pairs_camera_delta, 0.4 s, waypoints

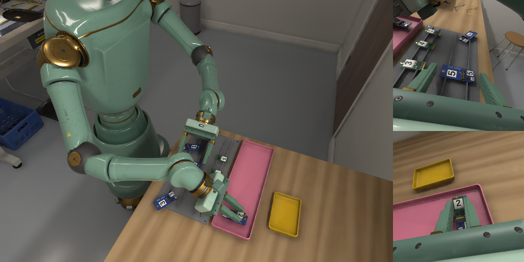R 115 231 728, 74 62 25, -39 70 -60, 21. L -14 87 866, -33 92 -20, -93 -27 25, 81. Camera 732, 0 -67 -74

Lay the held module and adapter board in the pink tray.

R: position x=+0 y=+6 z=+6 grip=-11 | L: position x=+0 y=+6 z=+6 rotation rx=+0.2 ry=+0.0 rz=+0.0
